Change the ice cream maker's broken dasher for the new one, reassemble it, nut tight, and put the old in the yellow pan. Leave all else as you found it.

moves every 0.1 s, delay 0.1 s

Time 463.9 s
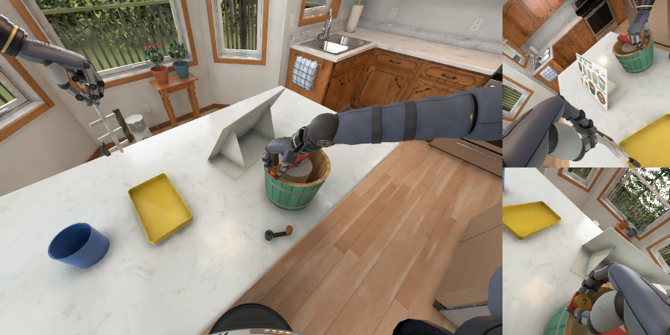C548 R513611352500600499432500573021t516529624i524565625m507566625r490542556l478541551e599533305 L391560366500600500423500437000t518462624i525448626m506446625r490457556l478458551e370545283 E498548

R501499502501549500500
R501499502501551500500
R501499502501548500500e465500521
R502499502500540499500
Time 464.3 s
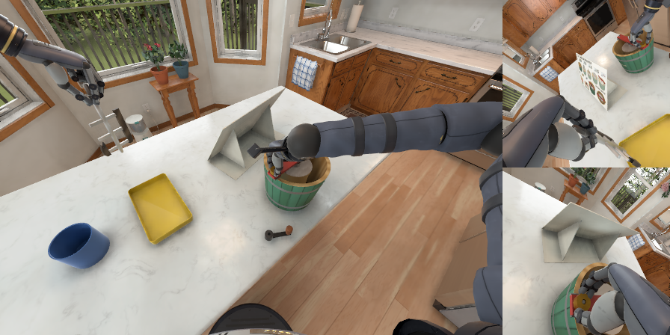C548 R513611352500600500483500598021t516529624i524565625m507566625r490543556l478541551e593542311 L391560366500600500423500437000t518462624i525448626m506446625r490457556l478458551e370545283 E498548

R503499502500528499500
R504499501500514499500t505525491r500501500
hold
Rt508526491i498491497
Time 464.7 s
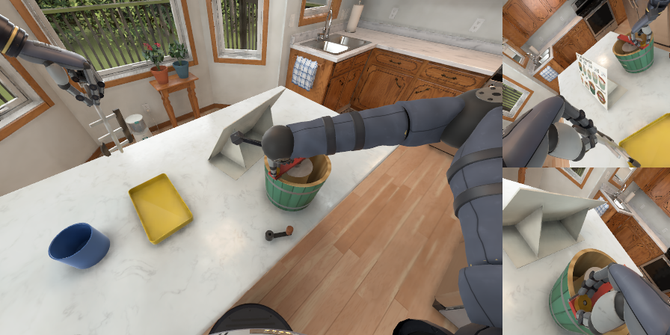C548 R513612352500600500533500594021t512528624i524563625m507567625r490543556l478541551e584543316 L391561366500600500423500437000t518462624i525448626m506446625r490457556l478458551e371545282 E498548

hold
Rt504515496i499495498m499493497
R504499501t499501500i500499500m500499500
R504497501t499499500i500501500m500501500
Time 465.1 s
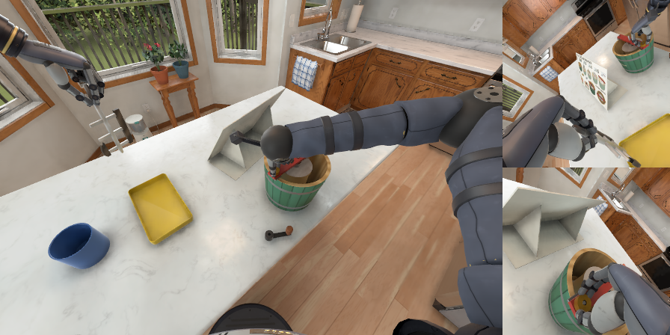C548 R513612352500600500533500594022t513528624i525563625m507567625r490543556l478541551e583543316 L391561366500600500423500437000t518462624i525448626m506446625r490457556l478458551e370545282 E498548

R504492500t499498500i499503500m500503500
R502486500t500498499i499504500m500505500
R500479500t501494499i500507500m500507500r500499502l500499501e501487497
R499476499t502487500i500513501m500512500r500498503l500499503e502484496
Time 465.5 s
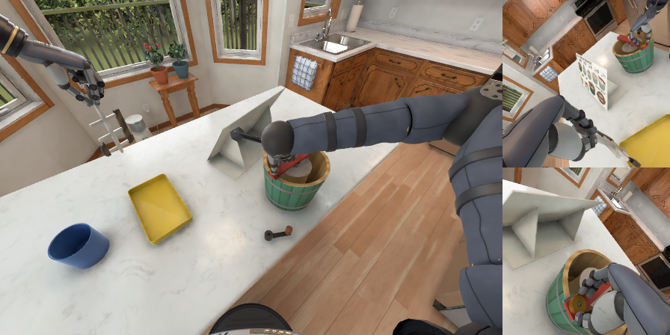C548 R514609352500600500534500594027t512525625i524565625m507568625r490543556l478541551e583541316 L391560366500600500423500437000t518462624i525448626m506446625r490457556l478458551e370545282 E498548

R499478499t502490500i500512500m499509500r500498507
R500484499t502494500i499508500r500500505l501499505
Rr500499503
Rr500500502l500500503
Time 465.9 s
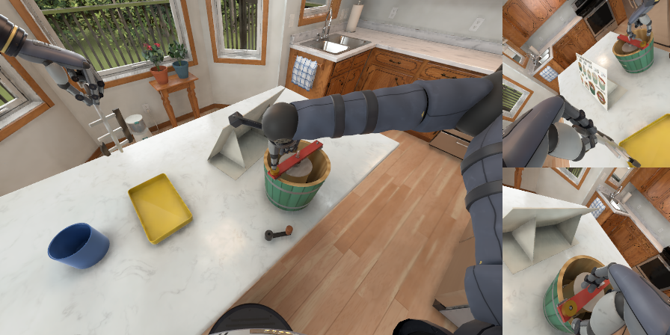C548 R513599352500600500534500594051t514514624i524579625m506580626r490541562l478540555e584535314 L391560366500600500423500437000t518462624i525448626m506446625r490457556l478458551e370545282 E498548

Rr500500502l500500502
R500500500r500500502l500500502
Rt500499500i500501500
Rt500495501i498507501m499491497
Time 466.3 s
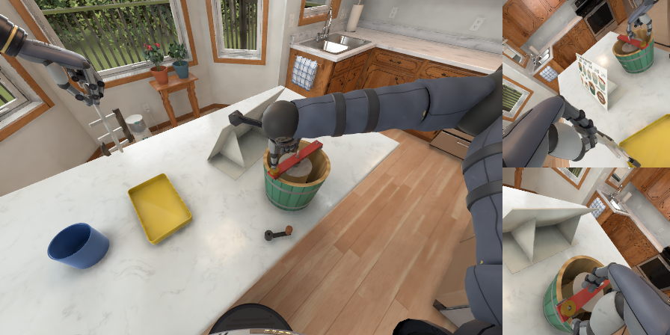C548 R513599352500600500534500594052t515513624i524580625m506580626r490541564l478540558e583535314 L391560366500600500423500437000t518462624i525448626m506446625r490457556l478458551e370545282 E498548

Rt500486501i495516501m499476483
Rt500479500i494520500m499468464r500500501
Rt501480498i494518497m500476458r500499501
Rm501487471l501499501
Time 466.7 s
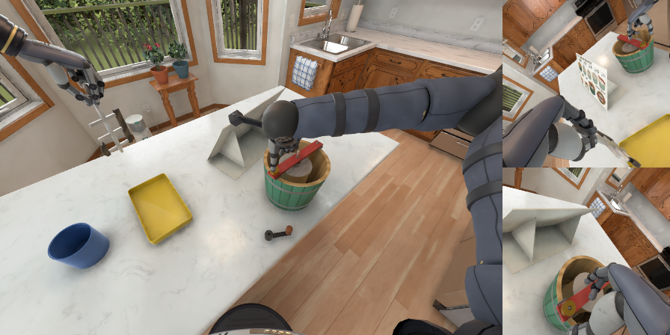C548 R513599352500600500534500594061t514500625i519596626m505556607r490541565l478540559e584535314 L391560366500600500423500437000t518462624i525448626m506446625r490457556l478458551e370545282 E498548

Rm501496487
Rm501498493
hold
Rm500500497
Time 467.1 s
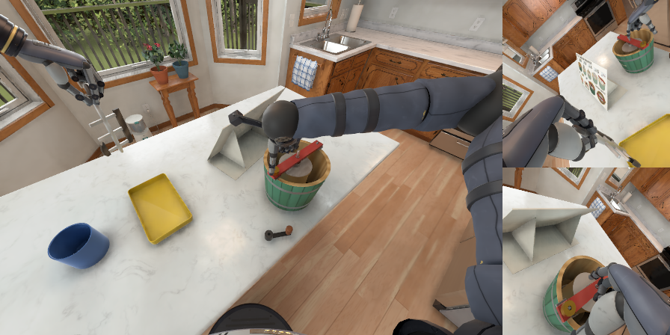C548 R513599352500600500534500594072t515488623i516606623m506544577r490540566l479539560e584535314 L391560366500600500423500437000t518462624i525448626m506446625r490457556l478458551e370545282 E498548

hold
R500500499500501500500t499502501i499494502
R499503490500505500500t499511501i499482502
R497507478500510500500t500512501
R496511469500514500500t500513501i500488500
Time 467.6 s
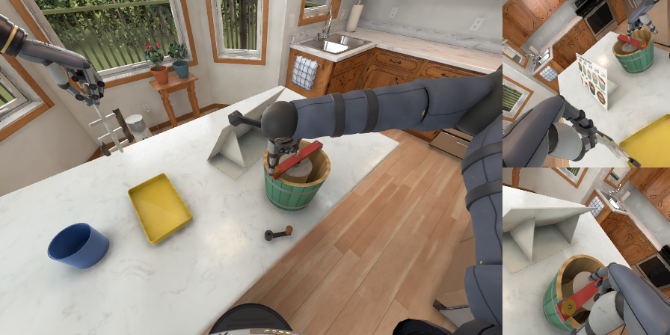C548 R513599350500600500537500593066t515490624i515599625m506543574r490540566l479539560e583535315 L391560366500600500423500437000t518462624i525448626m506446625r490457556l478458551e370545282 E498548

R495513464500517500500i500490500e481505509
R495517463500517500500i500489500e475497508
R495523465500516500500t500503498i500496500e472498508
R497532472499513500500t500508499i500496499e477513509
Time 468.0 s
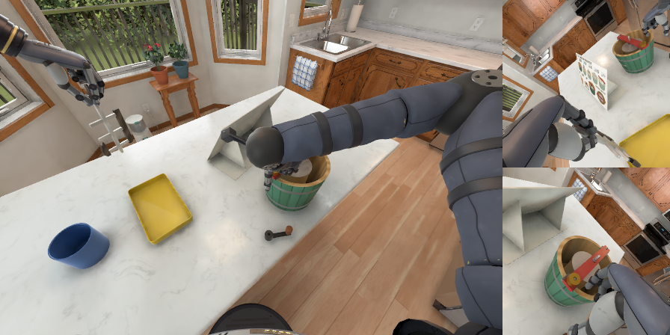C548 R512604338500600500554500584045t515504626i515583626m506543574r490540566l479539560e575537318 L391560366500600500423500437000t518462624i525448626m506446625r490457556l478458551e370545282 E498548

R498542480499510500500t500510500i500498500e479525509
R499548486499507500500t500501500
R499549488500505500500t500507500i501490499m500500499r500501499l500501499
R499548488500505500500t500503500i500499500m500501500r500501500l500501500
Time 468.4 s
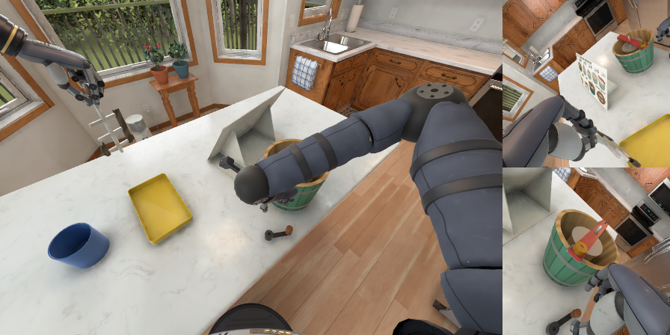C548 R510622327500600500569500572034t515512625i515578625m506543574r490540566l479539560e566545322 L391560366500600500423500437000t518462624i525448626m506446625r490457556l478458551e370545282 E498548

R499548488500505500500t500504500i500502500m500500501
R498547489500505500500t500502500m500500501r500500501
R498544489500505500500i500502500l500499500
R499534492500504500500e496532496
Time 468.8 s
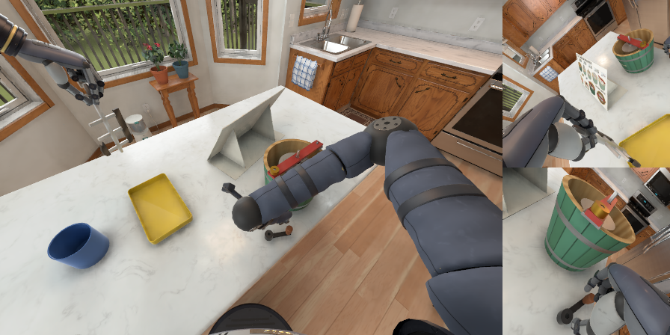C548 R510640322500600500574500567030t515515625i515576625m506544575r490541566l479540560e560561323 L391560366500600500423500437000t518462624i525448626m506446625r490457556l478458551e370545282 E498548

R500523494e499526495
R501512497500501501500e501513497
hold
hold
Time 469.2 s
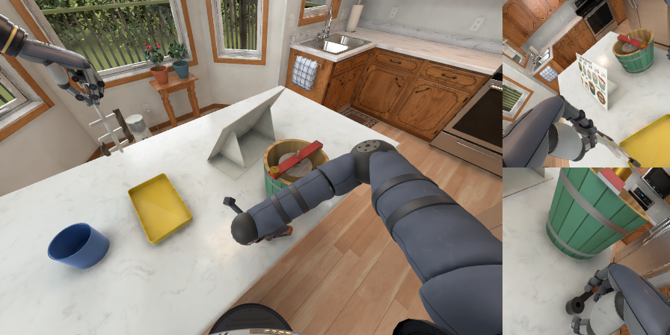C548 R509654319500600500577500564029t515516625i515577625m506544575r490540566l479539560e558572321 L391560366500600500423500437000t518462624i525448626m506446625r490457556l478458551e370545282 E498548

hold
R501509500t500503500i500498500e502511497
R502517500t500505500i500495500e505520494
R502517499t500505500e503519494
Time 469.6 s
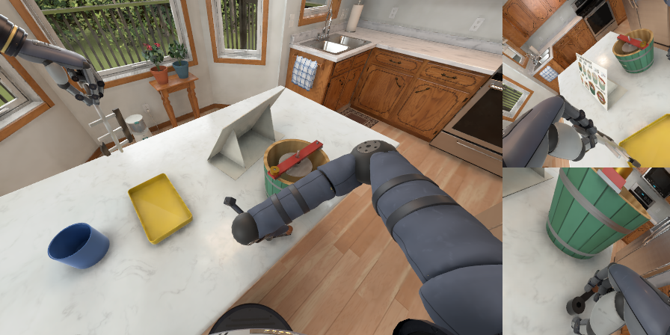C548 R509655319500600500577500564029t515516625i515577625m506544575r490540566l479539560e559573321 L391560366500600500423500437000t518462624i525448626m506446625r490457556l478458551e370545282 E498548

R502512499t500505500i500495500
R501507500t500504500i500495500
R500502500t500504500i500495500
Rt500505500i500495500
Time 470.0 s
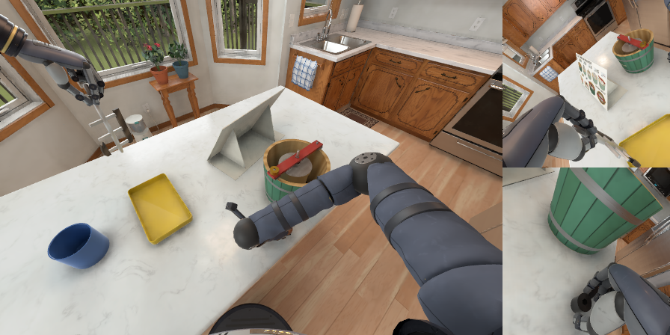C548 R510661319500600500577500564020t515522625i515571625m506544575r490540566l479539560e560579319 L391560366500600500423500437000t518462624i525448626m506446625r490457556l478458551e370545282 E498548

Rt500505500i500495500
Rt500505500i500495500
Rt500502500i500499500
Rt501507498i501493498m500500499r500500499
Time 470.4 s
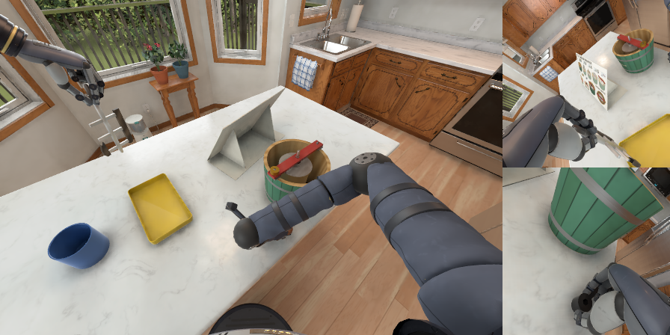C548 R510661319499600500577500564013t515527625i515566626m506544575r490540566l479539560e560579319 L391560366500600500423500437000t518462624i525448626m506446625r490457556l478458551e370545282 E498548

Rt501515495i502486495m500500497r500500497l501500498
Rt502520493i503480493
Rm500500497r500500497l501501497
Rt501519494m500500497r500500497l501500497
Rm500500497
R500499500m500500497r500500497l500500498
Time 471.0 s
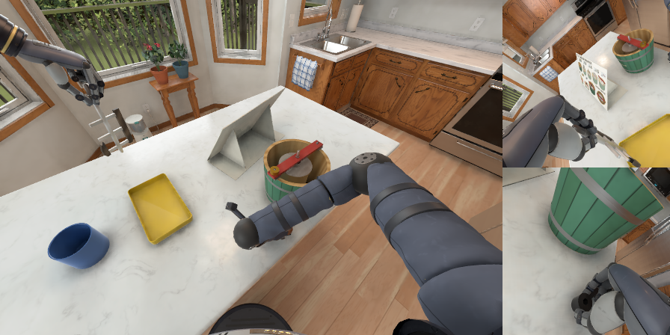C548 R510661319500600500577500564011t516529624i516565625m506544571r490540562l479539556e560579319 L391560366500600500423500437000t518462624i525448626m506446625r490457556l478458551e370545282 E498548

R500494500
R500487500m500500497r500500497l500500498
R501478501500498499500
R502469502500497499500t502519494m500500497r500501497l500501498
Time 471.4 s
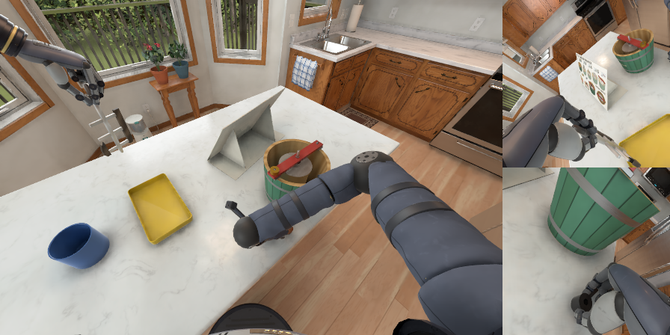C548 R510659319499600500577500564011t515529624i516565625m506544568r491540560l479539554e560578319 L391560366500600500423500437000t518462624i525448626m506446625r490457556l478458551e370545282 E498548

R503459504500494500500e510472505
R504452506500492500500m500501498l500501499e512464505
R504447508500490499500m500501498r499501499l500501499e513462503
R504446509500489499500e516458501
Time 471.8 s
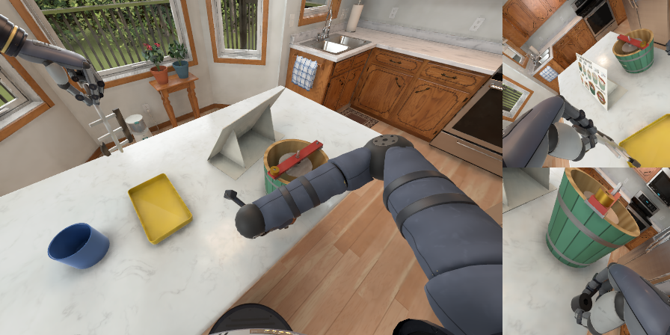C548 R511642321500600500572500570011t515529624i516565625m506544564r491541557l479540552e565566321 L391560366500600500423500437000t518462624i525448626m506446625r490457556l478458551e370545282 E498548

R505446510500487499500e515446498
R506448511500486499500r500502499l500501499e519445494
R507455513500484499500e523457489
R508463514499482499500
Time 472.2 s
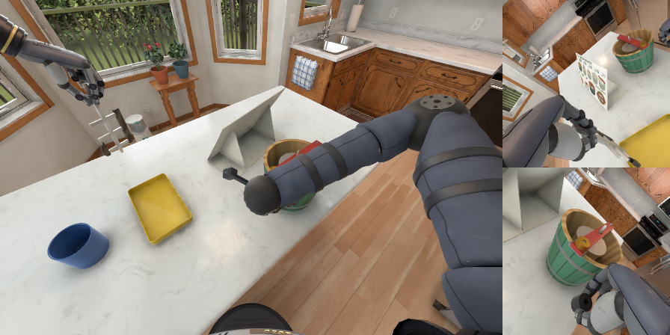C548 R513619325501600500557499582011t515529624i516565625m506545563r490542556l478541551e572545320 L391560366500600500423500437000t518462624i525448626m506446625r490457556l478458551e370545282 E498548

R508472514499481499500
R508478515500481500500
R508484515501481500500
R508488515501481499500
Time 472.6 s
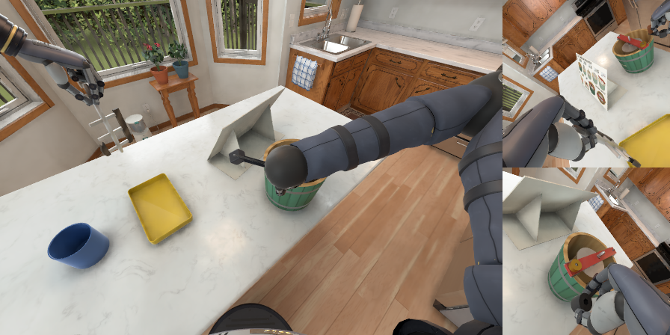C548 R516606332502600500533500595011t515529624i516565625m506545563r490543556l478542551e584535314 L391560366500600500423500437000t518462624i525448626m506446625r490457556l478458551e370545282 E498548

R508491515500481499500
R508492515500481499500
R508493515501481499500
R508494515501481500500
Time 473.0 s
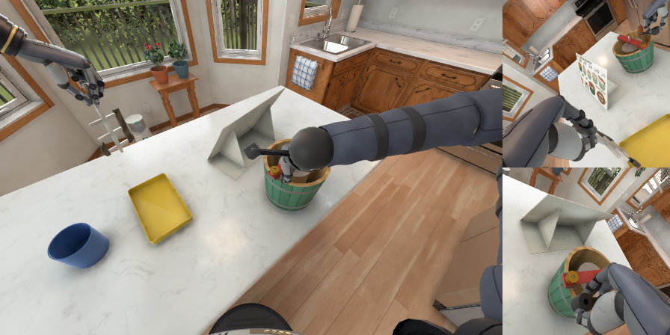C548 R520602338503600500504500600011t515529624i516565625m506545563r490543556l478542551e596534307 L391560366500600500423500437000t518462624i525448626m506446625r490457556l478458551e370545282 E498548

R508495515500481500500
R508495515501481500500
R508496514501481499500
R508497514501481499500
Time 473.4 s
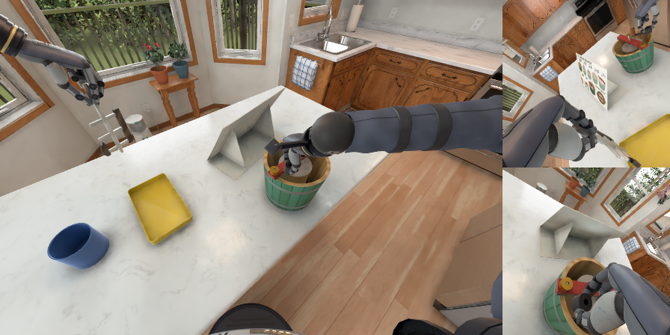C548 R523600345503600502476499597011t515529624i516565625m506545563r490543556l478542551e605536300 L391560366500600500423500437000t518462624i525448626m506446625r490457556l478458551e370545282 E498548

R508497515501481500500
R508497515501481500500
R508497515501481500500
R508498514501481500500
